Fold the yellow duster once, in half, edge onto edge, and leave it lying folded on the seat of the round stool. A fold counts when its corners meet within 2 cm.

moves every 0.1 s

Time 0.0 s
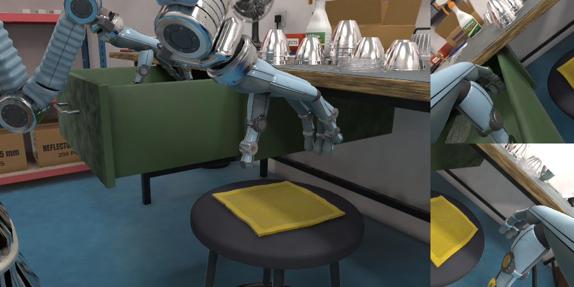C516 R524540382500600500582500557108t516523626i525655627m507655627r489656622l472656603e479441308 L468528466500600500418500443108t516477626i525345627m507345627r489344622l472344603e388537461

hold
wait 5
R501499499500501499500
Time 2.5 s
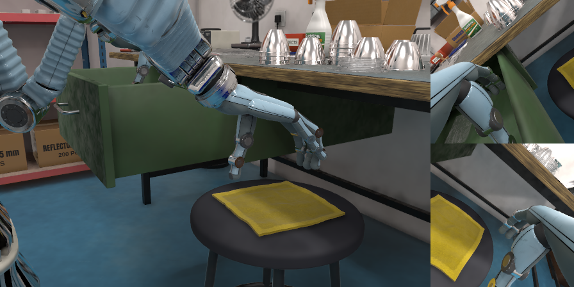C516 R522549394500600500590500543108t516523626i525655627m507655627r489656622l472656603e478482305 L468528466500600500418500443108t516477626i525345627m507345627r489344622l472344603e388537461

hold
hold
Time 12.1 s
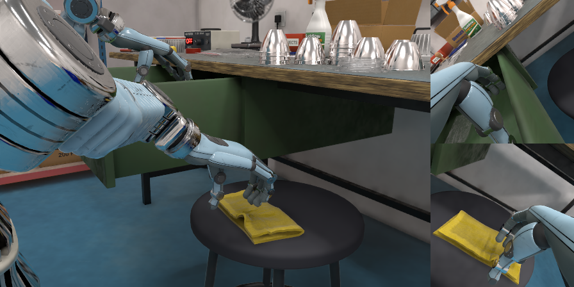C516 R507570407494599513590500543058t516552628i525626628m507626627r489627623l472629606e468507311 L468528466500600500418500443108t516477626i525345627m507345627r489344622l472344603e388537461

R509502512497500499500t500494500i500505500m500506500r500506500l500506500
R514504519495500498500r500505500
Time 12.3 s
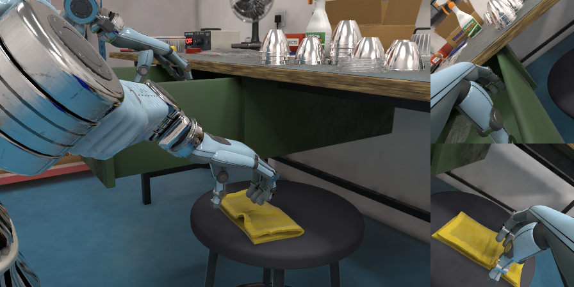C516 R508570410495599511590500543062t516550628i525628628m507628627r489629623l472632606e470509314 L468528466500600500418500443108t516477626i525345627m507345627r489344622l472344603e388537461

R517506523495500497500r500504500e515513528
R512511520496500498500
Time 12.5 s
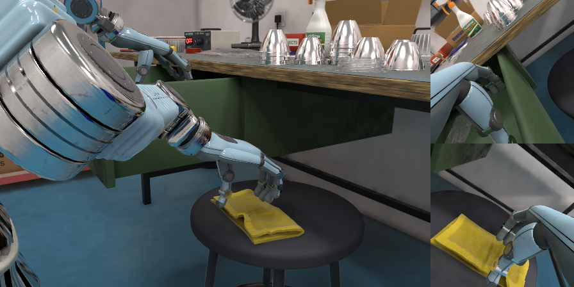C516 R512572415497600507590500543068t516547628i525631628m507631627r489632623l472635606e473512320 L468528466500600500418500443108t516477626i525345627m507345627r489344622l472344603e388537461

R504515514
R494512511
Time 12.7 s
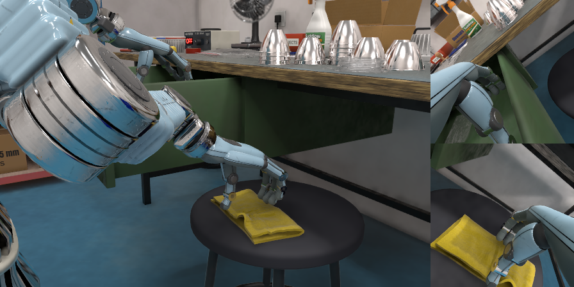C516 R513575418497600505590501543069t516546628i525631628m507632627r489633623l472635606e473514324 L468528466500600500418500443108t516477626i525345627m507345627r489344622l472344603e388537461

R487507510
R483502510
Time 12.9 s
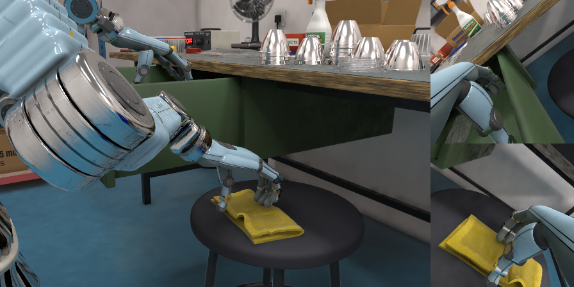C516 R511577420497600505590500543069t516546628i525631628m507632627r489633623l472635606e472517326 L468528466500600500418500443108t516477626i525345627m507345627r489344622l472344603e388537461

R480499510
R478497509
